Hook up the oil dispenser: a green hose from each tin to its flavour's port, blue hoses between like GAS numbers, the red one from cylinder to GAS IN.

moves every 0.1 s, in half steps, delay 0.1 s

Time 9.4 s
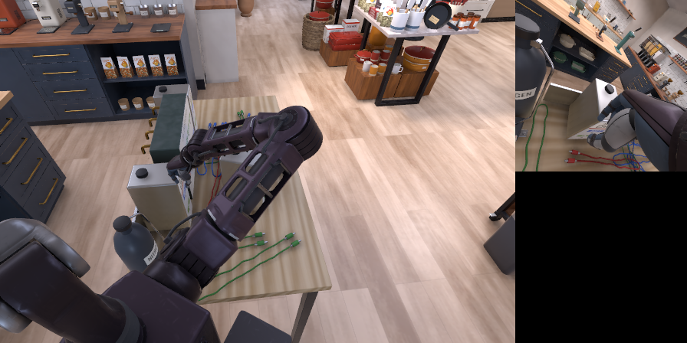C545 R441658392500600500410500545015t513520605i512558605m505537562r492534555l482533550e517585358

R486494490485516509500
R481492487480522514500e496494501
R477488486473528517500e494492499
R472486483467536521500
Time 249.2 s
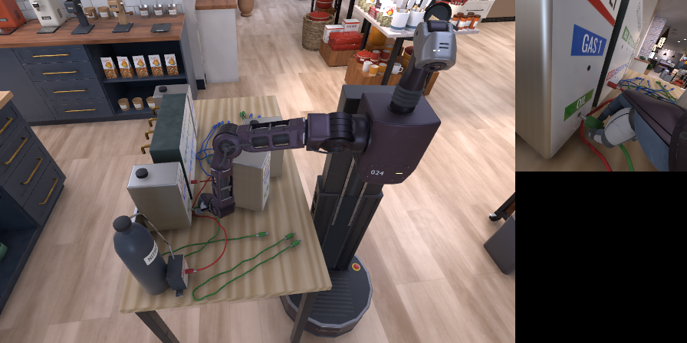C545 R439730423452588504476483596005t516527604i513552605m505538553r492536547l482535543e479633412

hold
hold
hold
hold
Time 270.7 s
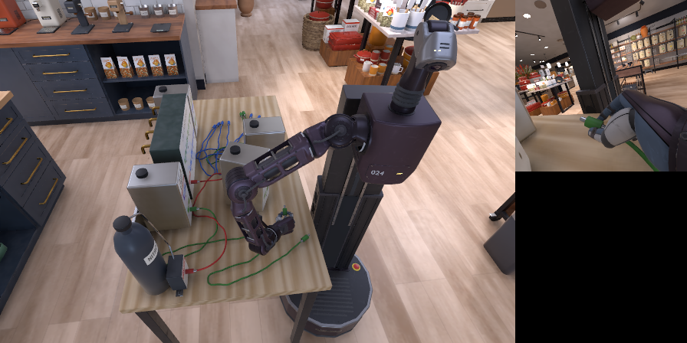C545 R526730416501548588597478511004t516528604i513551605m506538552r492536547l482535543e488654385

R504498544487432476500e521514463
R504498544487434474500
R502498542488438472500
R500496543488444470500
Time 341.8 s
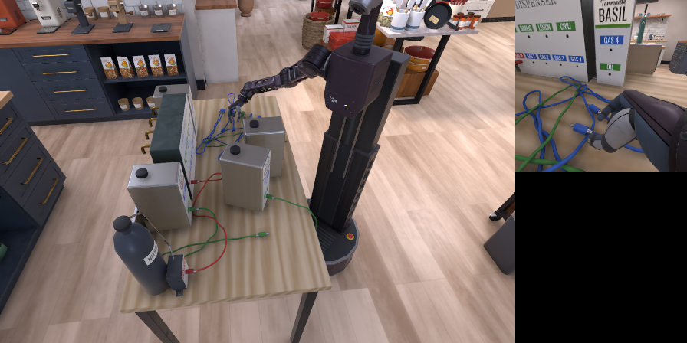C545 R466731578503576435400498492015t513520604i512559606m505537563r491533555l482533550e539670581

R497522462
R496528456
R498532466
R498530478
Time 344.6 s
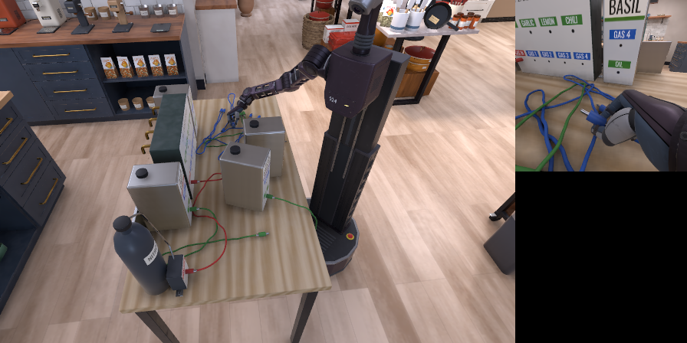C545 R465734570502576435400497493000t514534603i515541603m505537556r492533551l482534546e542673579

Rt501517493i502484492m500500498r500501498
R499494496t500509497i500491496m500500498l500501498
Rm500501498
Rr500501499
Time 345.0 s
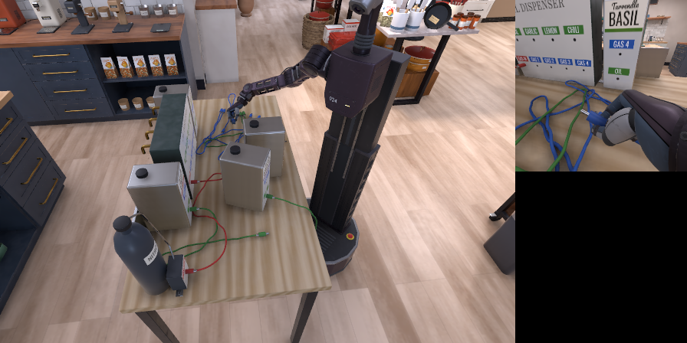C545 R465729569502575434400497493000t514534603i514542604m505537554r492534549l482534544e544670582

R500502500t500510496
R500514512r500501499
R501528524r500501499
R500534531
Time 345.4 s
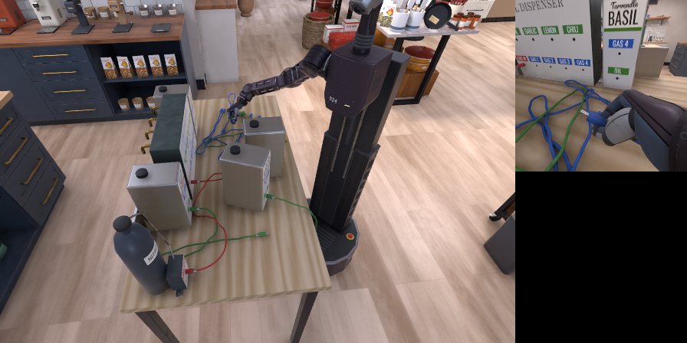C545 R465730571502575434400497493000t514533603i515542604m505538553r492535548l482535543e543671582

R499536529t501513495i502488494
R501534516t502516493i503485492
R501530504t501513495i502488494
R502520498t500504499i501496499
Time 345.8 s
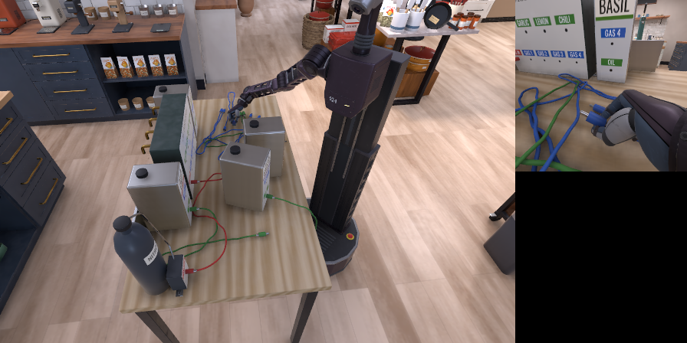C545 R465737576502575434400497493000t514533603i514541603m505538553r492536547l482535543e534673577

Rt500499500i500502500
Rt500497500i500504500
Rt500495500i499505500
Rt500483501i499521501m500499504r500500503l500500502
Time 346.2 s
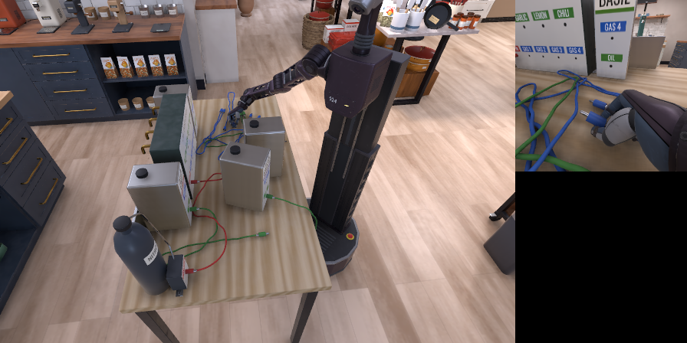C545 R465740576502575434400497493000t513532603i515543604m505538553r492536547l482535543e530673574

Rt500483501m500499503r500499503l500499503
Rt499484501i499516501m500499507r500498506l500498505
Rt498488500r500500504l500499503
Rt498491500m500500505r500500503l500500503
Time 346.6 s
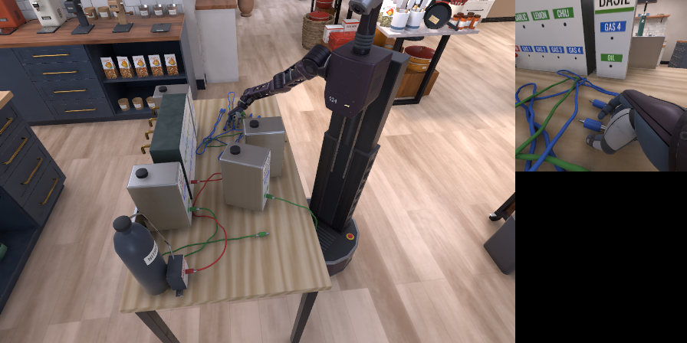C545 R465740576502575434400497493021t514517604i513563605m505537556r492535550l482534546e530673574

Rt498492500m500500503r500500502l501500501
Rm500500502r500499503l501500501
Rt498496500r500500502l501499502
Rm500500501r500500501l500500501
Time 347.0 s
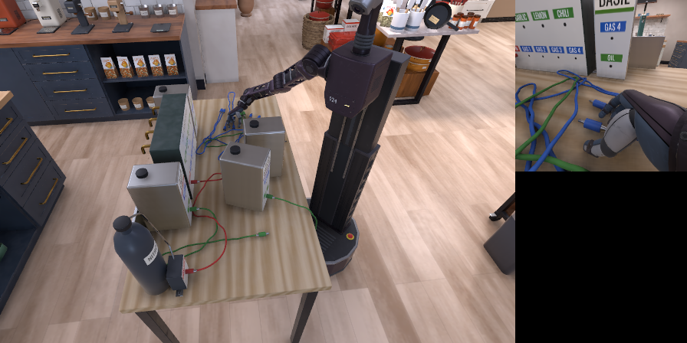C545 R465740577502575434400497493029t514509604i513565605m505537562r492534555l482533548e530673575

R502496498t497499500l500500501
R502482498
R502466502t498505500i499495500
R509458525t501512500i500495500
R511462547i500495500
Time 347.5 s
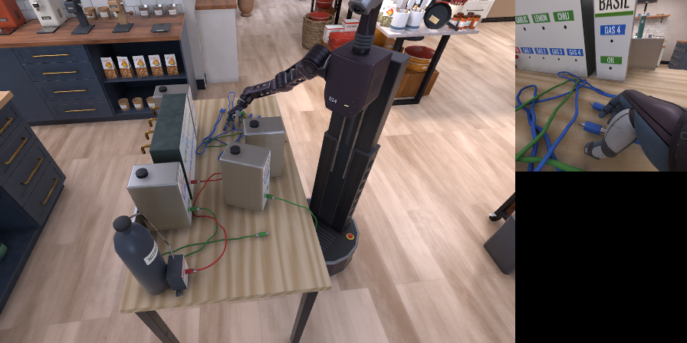C545 R465737577502575434400497493030t511508604i513564605m505537562r492534555l482533550e534672577

R508476539t501504500i500496500
Rt501511498i501485497m500500498r500500499l500500499
R500496498t500504499i500495499m499500500r500499500l500500501
Rt501516496i502486496m500500498r500500498l500500499
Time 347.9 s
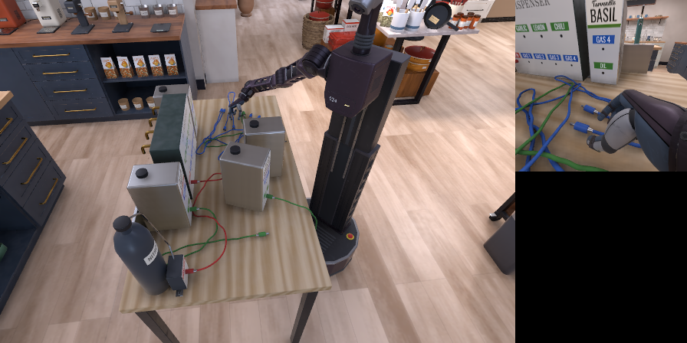C545 R466732584502575434400497493016t512519604i513557605m506537562r492534555l482533549e533669579

Rt500497501i500508502m500500501r500500501l500500501
hold
Ri499510502
R500502490
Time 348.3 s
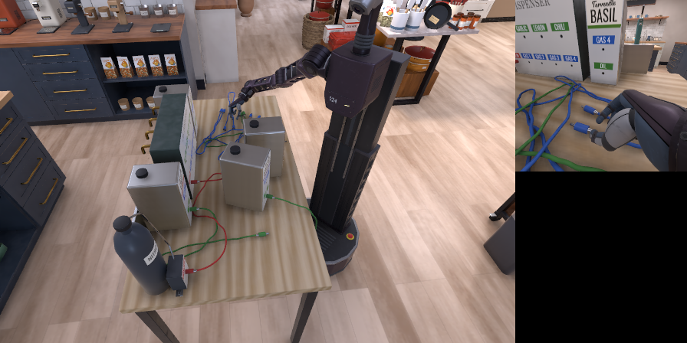C545 R466732584502575434400497493009t513524604i513555605m505536562r492534555l482533550e533669579

R498506480
R496514468
R492522459502498500500
R492528461
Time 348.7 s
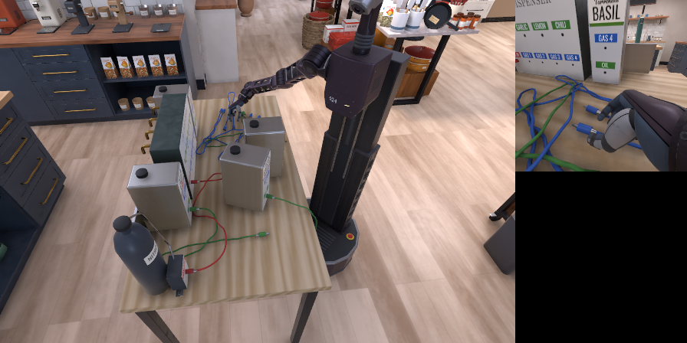C545 R465733581502575434400497493015t513520605i513558605m505537562r492534556l482533550e534670579

R495528473500498500500
R499526486
R501518494
R501512496
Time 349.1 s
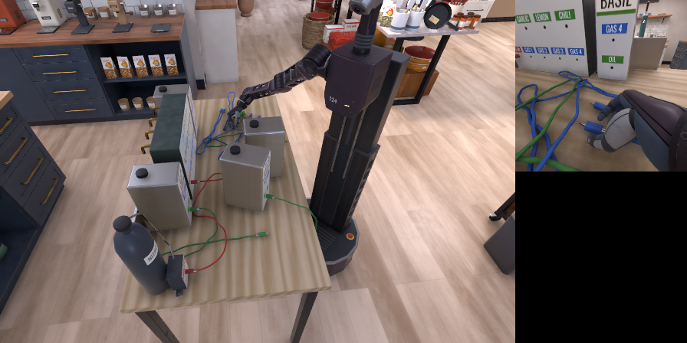C545 R464739576503575434400497492015t513520605i513558605m505537562r492534556l482533550e530673574

Rt498500500
Rt497505500i500496500
Rt497504500
hold
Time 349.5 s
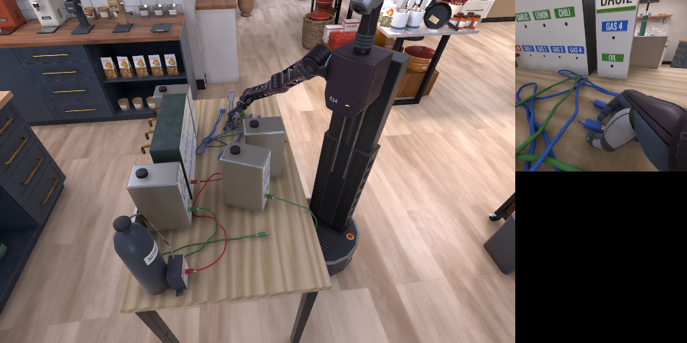C545 R464740576503575434400497492015t516520604i513558605m505537562r492534556l482533550e527672573

Rt497505500i500495500
Rt497505500i500495500
Rt497506500i500495500
Rt497506499i500493499
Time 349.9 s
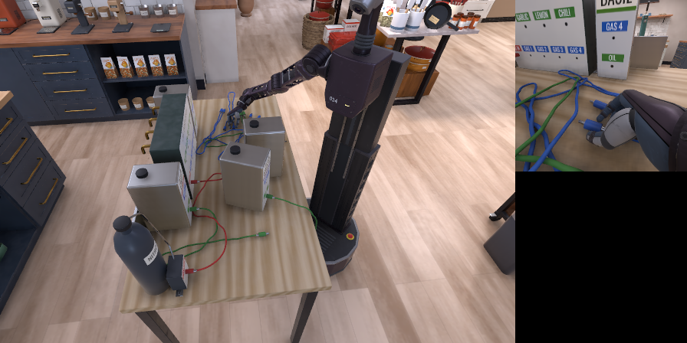C545 R464740576503575434400497492010t516523605i513555606m505537562r492534556l482533550e527672573

Rt497507499i500493499
Rt497507499i500492499
Rt497506498i500493498
Rt499516494i503482493m500500498r500500498l500500498
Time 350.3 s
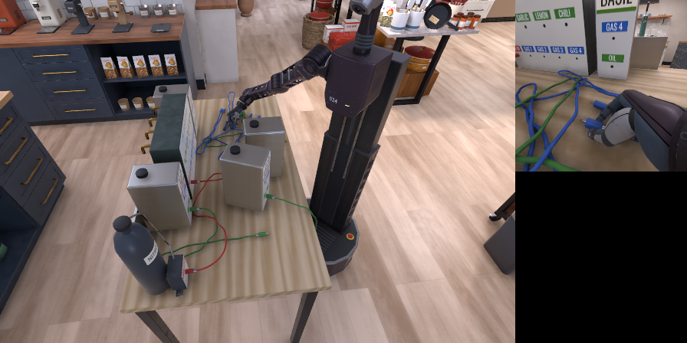C545 R464740576503575434400496492005t515527605i513553606m505537562r492534556l482533550e527672573

Rt501527487i505472486m500500497
R506504497t502530485i506470483r500500497l501500498
R503498495i505470484m500500497l501501498
R504490497m500500497r500500498
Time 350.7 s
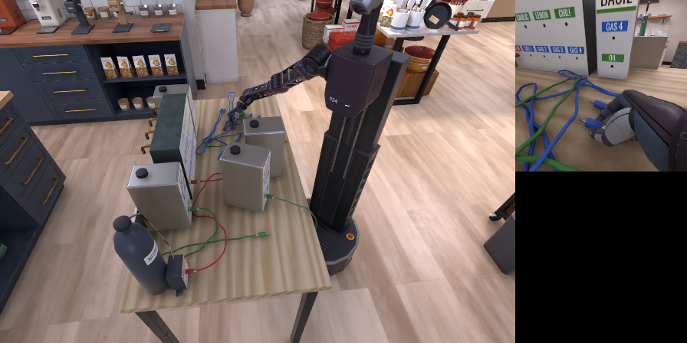C545 R464740576503575434400496492002t515529604i514551606m505537560r492534554l482533548e527673573

R504470497r500500498l500500498
R504452497t501526488i505473487m500500497r500500498l500500498
R504446497t499518493i503481492r500500498
R503452495t500519492i504479491m500500498r500500498l500500498
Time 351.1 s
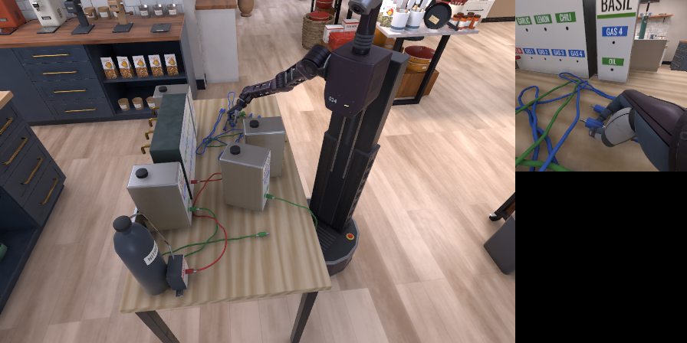C545 R464735576503576435400497491002t515529604i513551605m506537557r492534551l482534546e535672577

R501470494t501522490i505476489m500500498r500500498
Rt501525488i505474487m500500498r500500498l500500498
Rt501523490i505475489
Rt500515495i503483494m500501498r499501498l500501499
